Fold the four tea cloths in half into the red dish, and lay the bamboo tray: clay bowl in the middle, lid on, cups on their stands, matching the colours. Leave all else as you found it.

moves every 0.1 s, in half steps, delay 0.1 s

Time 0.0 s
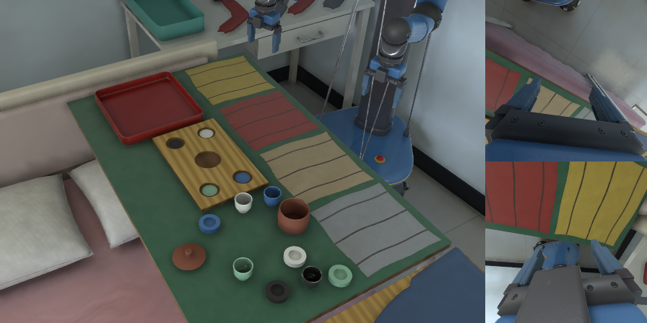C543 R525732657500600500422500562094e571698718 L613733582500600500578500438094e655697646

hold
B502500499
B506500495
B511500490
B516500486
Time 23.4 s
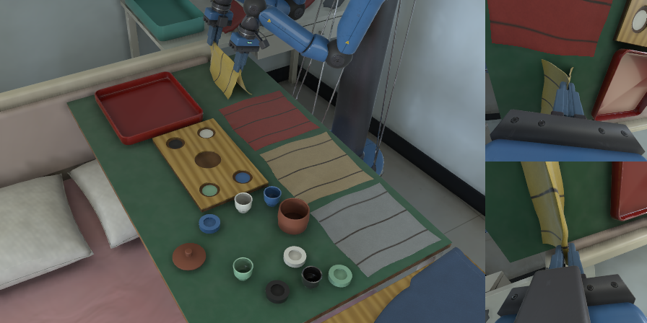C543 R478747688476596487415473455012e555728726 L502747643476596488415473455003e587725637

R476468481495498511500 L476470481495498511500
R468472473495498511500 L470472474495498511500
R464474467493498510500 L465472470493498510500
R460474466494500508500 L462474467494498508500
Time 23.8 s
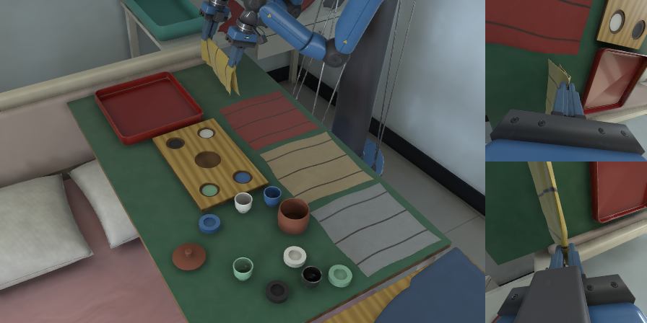C543 R472740683469593483418464455012e552728724 L497740638468593483418464455003e585725637

R458476465494500508500 L460478466494500508500
R458480465496498509500 L460480466494500508500
R460482466497498507500 L464484467497498507500
R464486467495500507500 L466484468497498507500
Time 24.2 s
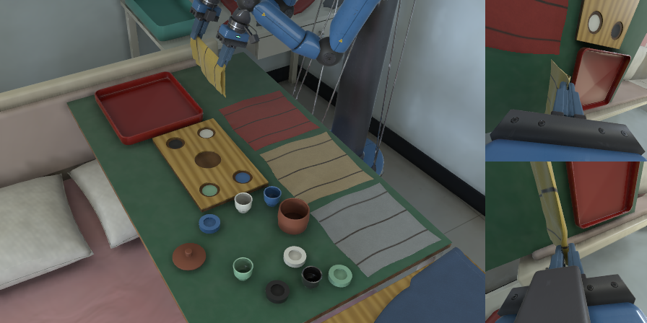C543 R463735675463591480421458456012e544727720 L488735630463591479421458456003e579723636

R469488472495500507500 L470488472495500507500
R473490478498498506500 L474490478
R486494487 L488494488498500504500
L497498497
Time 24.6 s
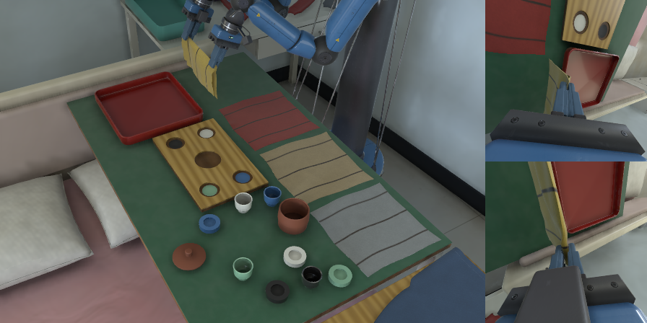C543 R456733669460589477423454456012e538725716 L482733625460589477423454457003e574721635

hold
hold
hold
hold
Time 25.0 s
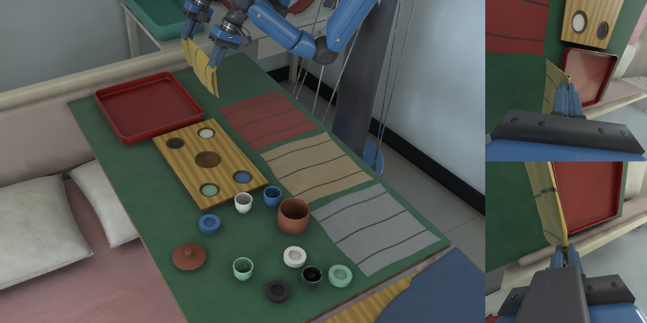C543 R456733669460589477423453456012e538725716 L482733625459588477423453457003e575721634

hold
hold
hold
hold
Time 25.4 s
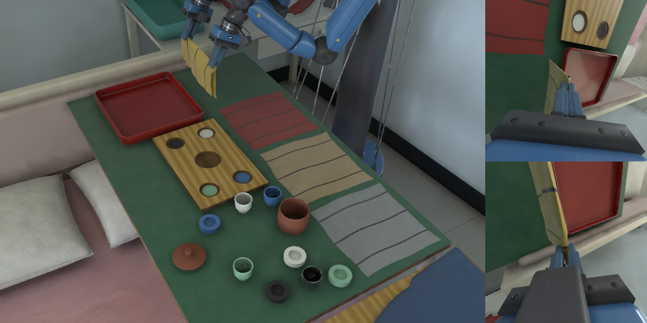C543 R456733669460589477423454456012e538725716 L482733625459588477423453457003e575721634

hold
hold
hold
hold
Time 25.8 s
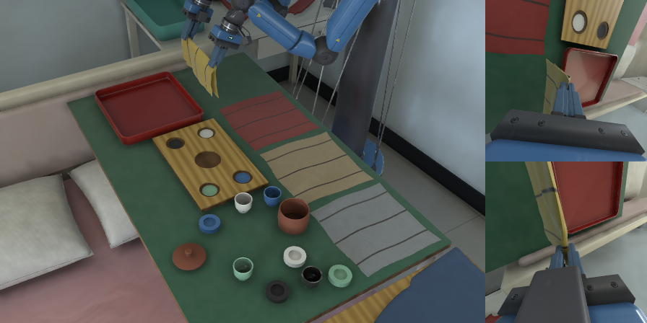C543 R456733669460589477423454456012e538725716 L482733625459588477423453457003e575721634

hold
hold
hold
hold
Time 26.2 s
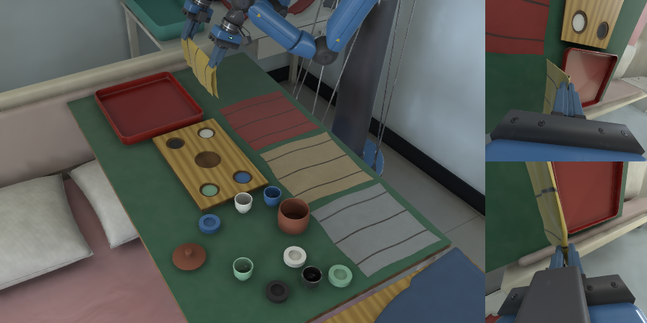C543 R456733669460589477423454456012e538725716 L482733625459588477423453457003e575721634

hold
hold
hold
R497498497 L497498497
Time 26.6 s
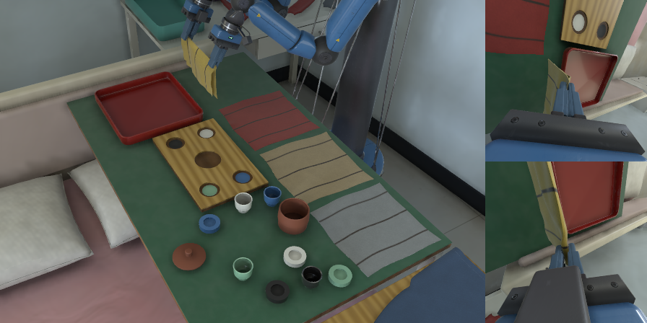C543 R456733669460589477423454456012e538725716 L482733625459588477423453457003e575721634

R477498484499500502500 L479496482499498502500
R455496468498500504500 L457496469498498504500
R447496460498500506500 L448496463498500504500
R447496460496500505500 L449498461498500504500
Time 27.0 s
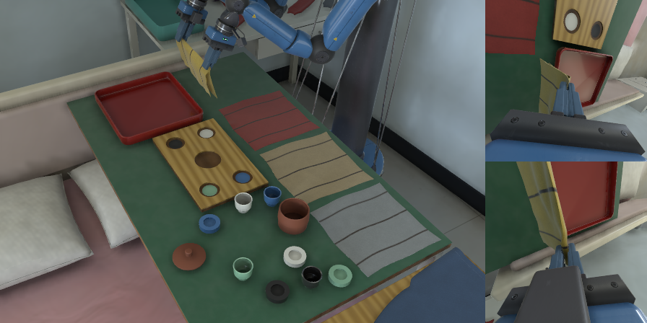C543 R450732664458588476424452456012e534724713 L475732620458587476424451457003e571720633

R450496464497498503500 L451498462498498504500
R451496466498498504500 L454496465496498505500
R451496466498500506500 L453494467496500505500
R451496466498500506500 L452496469498500506500
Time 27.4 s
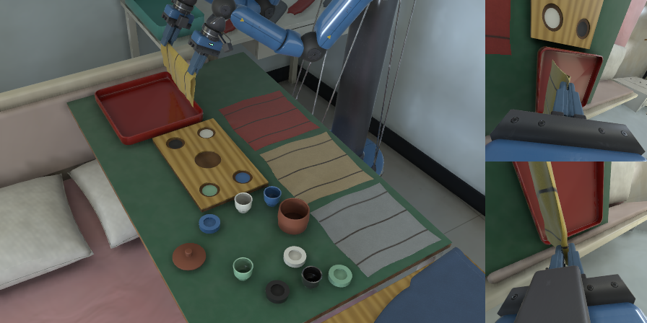C543 R439732656456586474426449457012e525720708 L464732612456586474426449457003e564716631

R452498469498500506500 L454498470
R453498472496500505500 L454500470498500506500
R453500472 L453498472
R453500472498500504500 L453500472496498505500
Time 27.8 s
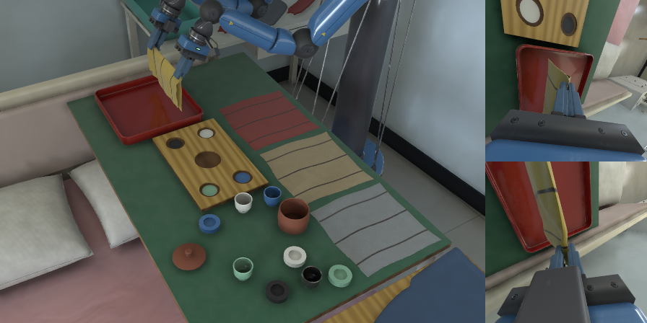C543 R428732649453584473427446458012e518716703 L454732605453584473427446458003e557711628

R453502472498500506500 L453502472
R451504473498500506500 L453506472498500506500
R451506473498500506500 L452506471
R453508472496500505500 L453508472498500506500
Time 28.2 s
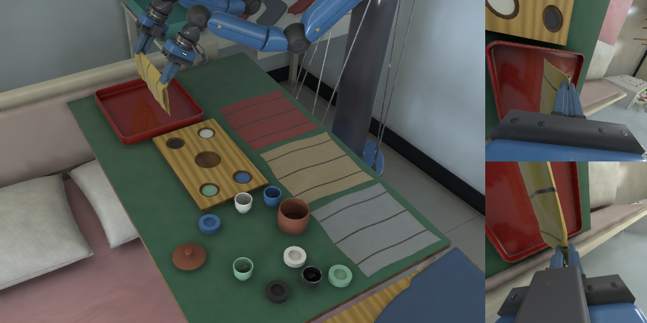C543 R417733642451582471429443458012e511710699 L443733599451582471429443458003e550706625

R457510473 L454508474
R458510476498500504500 L458510476496500505500
R459510478498500506500 L460510477
R465510481498500506500 L466512479498500504500
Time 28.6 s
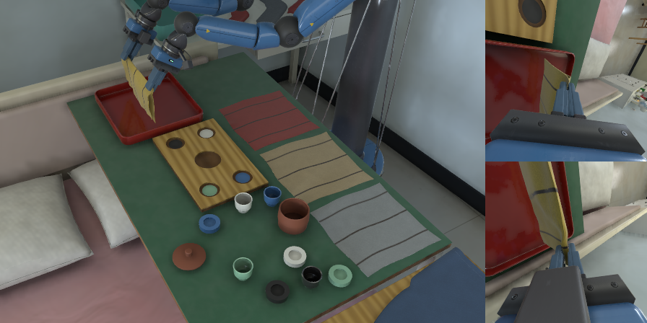C543 R407735636449580470431440459012e505704695 L433735593448580469431440460003e543698623

R470510483498500506500 L470510483498500506500
R476510485 L476510485498500506500
R479510487498500504495 L479510487
R482512490497500503495 L481512490499500502500
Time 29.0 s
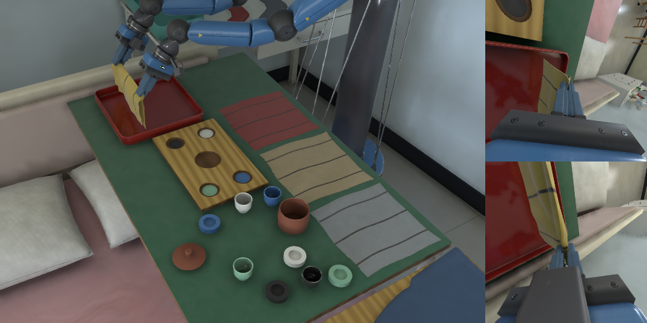C543 R400738633446578469433438460011e500699692 L426738589446578468433437460003e537692621

R484514491497500501495 L482512490
R486514492 L486514492499500502500
R492512494499500502500 L492514494
R494512498 L495512496499500502500
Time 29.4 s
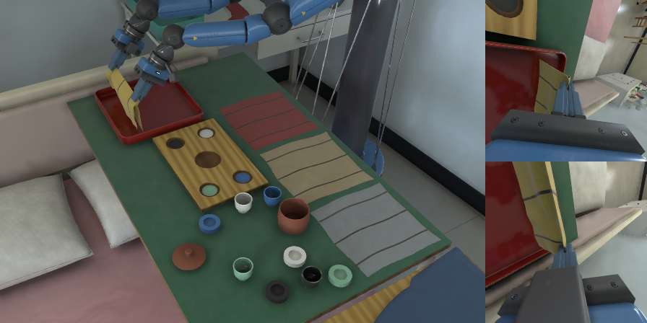C543 R397741630445577468433436461003e497695691 L422741587445577468433437461003e533685619

R500512500 L501510498
R505510504 L506510502
R510510507 L510510507
R512510507501500498500 L514510508
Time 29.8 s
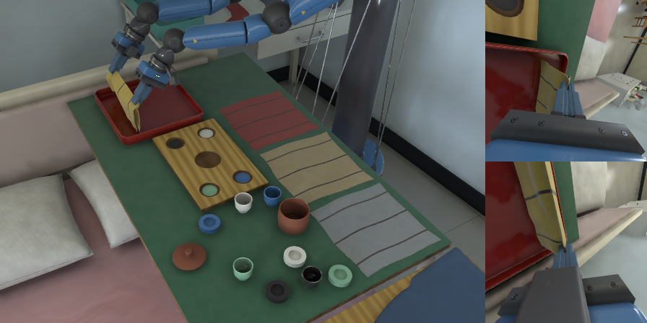C543 R397744631445577467434436461003e497695691 L423744587445577468434436461003e533685619

R516510509 L518510510501500498500
R517508511 L518510510
R519512512503500499500 L518510510
R517512511 L519512510
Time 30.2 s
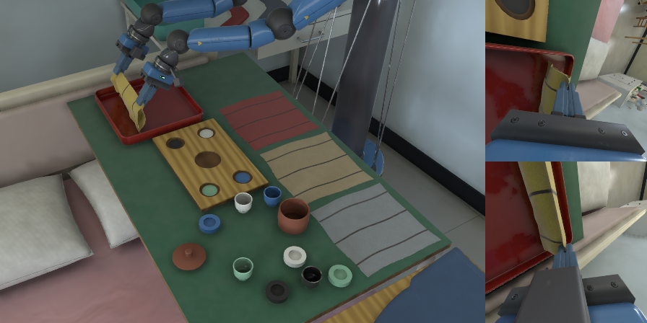C543 R400746633446578468433437461003e500699693 L426746589445577468433437460003e536690620

R518514510 L518514510501500498500
R518514510501500498500 L518518510
R519520512 L517518511501500498500
R519520512 L521520513
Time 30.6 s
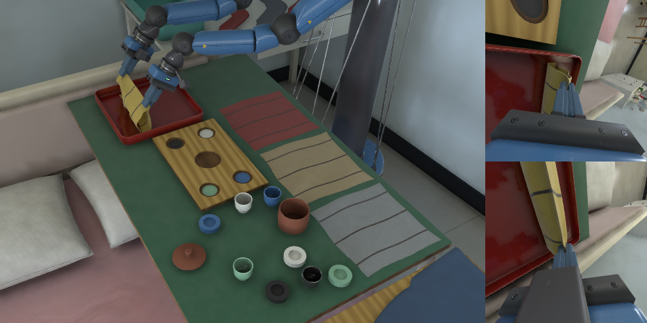C543 R404749635447579469432438460003e504703694 L430750591446578469433438460003e540695622

R521522513501500498500 L521520511501500498500
R521520511 L521522511
R521522511501500498500 L519522510501500498500
R519520510 L519522510501500498500
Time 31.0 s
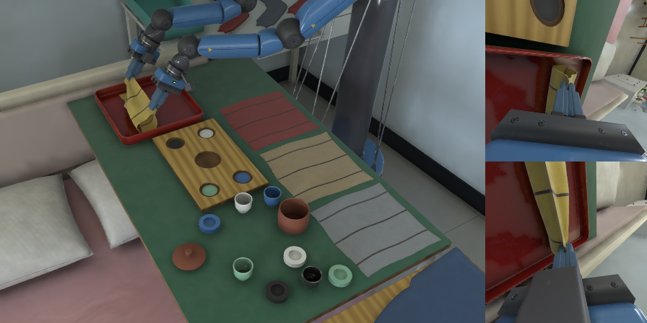C543 R409754638447579469432439460003e508707697 L435754594447579469432439460003e544700623

R517520511501500498500 L519520510501500498500
R517520511 L518518510501500498500
R517520511503500499500 L518518510
R516518509503500499500 L516518509501500498500
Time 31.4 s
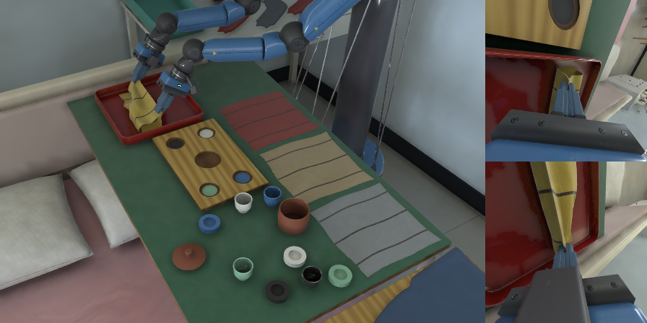C543 R413759640448580469431440459003e511710699 L439759596448580470431440459003e548704624

R516516509501500498500 L516518509
R516516509501500498500 L516518509501500498500
R515518511 L516518509
R515518511501500498500 L516516509
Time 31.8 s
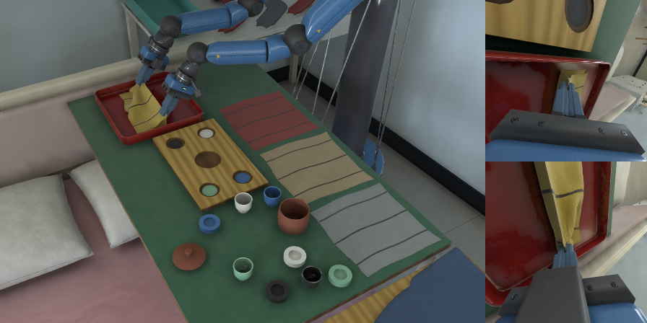C543 R416763642449581470430441459003e514712701 L442763598449581471430441459003e551706625

R514516508 L516518509501500498500
R514516508501500498500 L514516508
R514518508 L514518508501500498500
R512516507 L512516507
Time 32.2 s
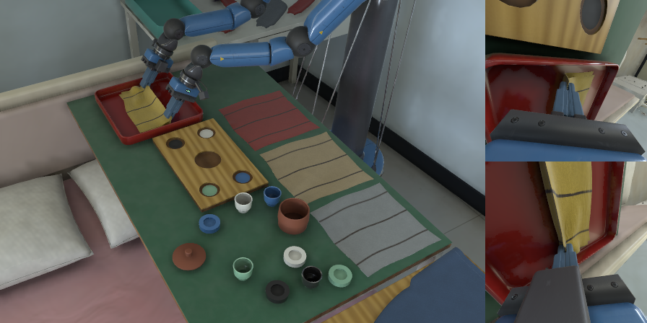C543 R419767644451582470430442458003e517714702 L445767600450582471430442459003e553709626

R508508506 L507508503
hold
hold
hold
R504502502 L504500502
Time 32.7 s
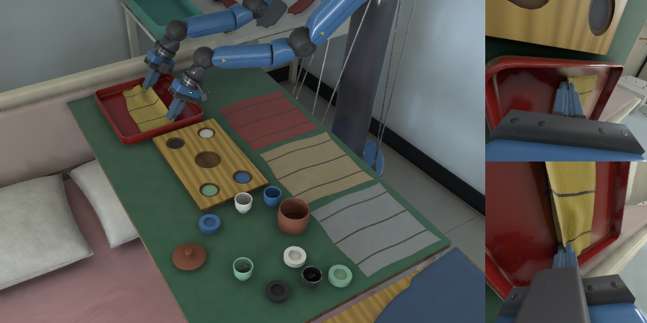C543 R421769645450582470430442458003e518716703 L447769601450582471429442459003e555710626

R509500504 L509500504
R512500507 L513498505
R514500508 L515498506
R514500508 L515498506
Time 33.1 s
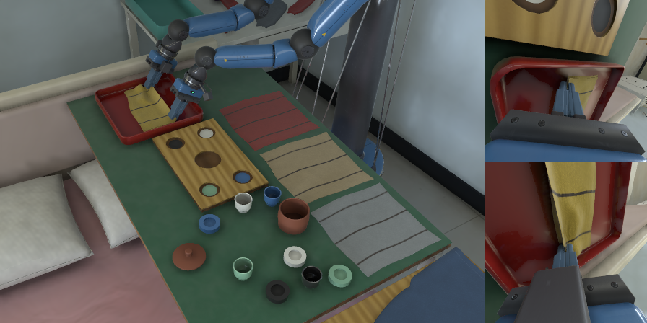C543 R423769646450582470430442458003e520717704 L449768602450582471429442459003e557711627

R515500506 L517500507
R513498505 L513500505
R510500507 L509500504
L506500502
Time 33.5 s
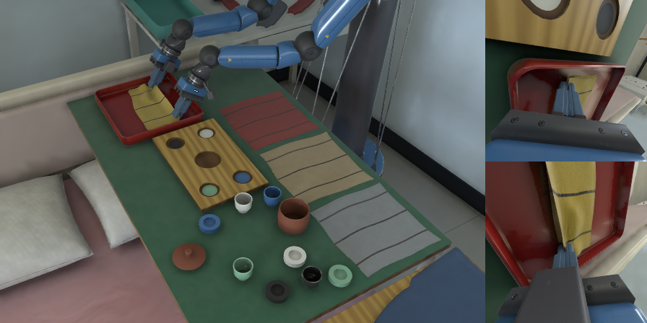C543 R426768647450582470430442458003e523719706 L452768603450582471429442459003e560714628

hold
hold
L500500500
R500498500 L500498500
R498490499503500499500 L500490500501500498500
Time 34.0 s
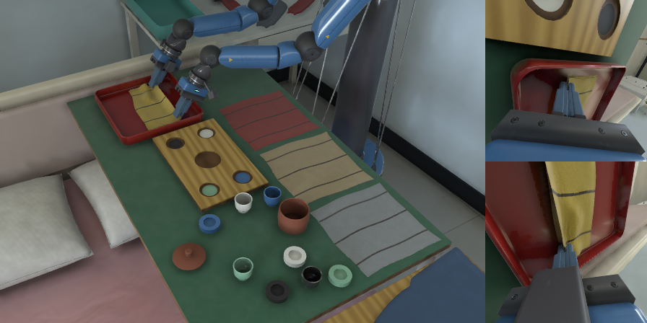C543 R426768647451582470430442458003e523719706 L452768603450582471429442459003e561714628

R498484499 L498482499
R498476499501502498500 L496476498
R498472499 L499474497501500498500
R496466498501500498500 L499468497
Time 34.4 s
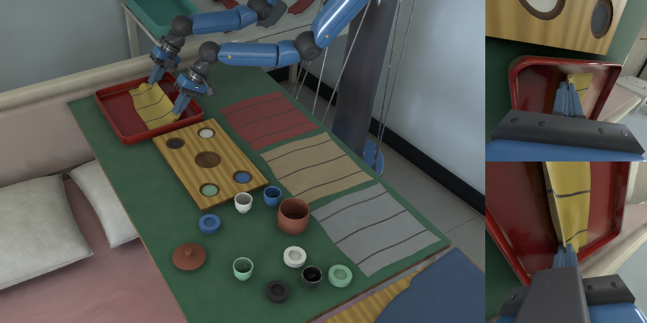C543 R426764647451583472429444458003e523718706 L451764603451582472429443458003e560714628

R498466499 L500466500501500498500
R500462500502500496500 L500462500502498496500
R502460501 L500460500
R502460501503500497500 L502460501502500496500
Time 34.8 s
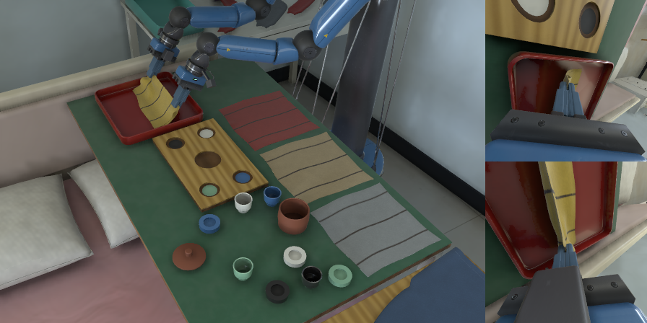C543 R425756647453584472428445458003e521717705 L451756603453584472428445457003e559713627

R504462502 L506460502
R507460505502500496500 L507460503502500496500
R510462507 L510464507
R510464507501500498500 L510464507501500498500
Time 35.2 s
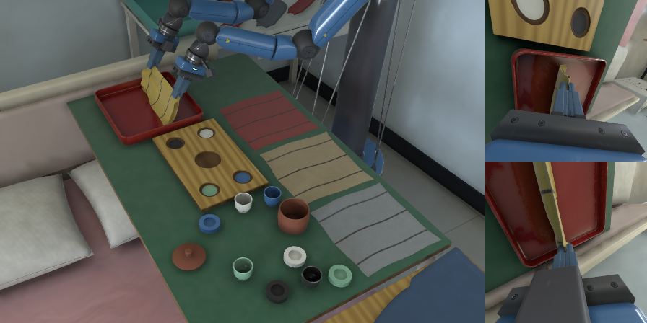C543 R427748647455585473427448457003e520717704 L452748604455585473427447457003e558712627

R512466507502500496500 L512466507502500496500
R512468507 L514470508
R512474507503500499500 L512474507501500498500
R512478507503500499500 L511478505501500498500
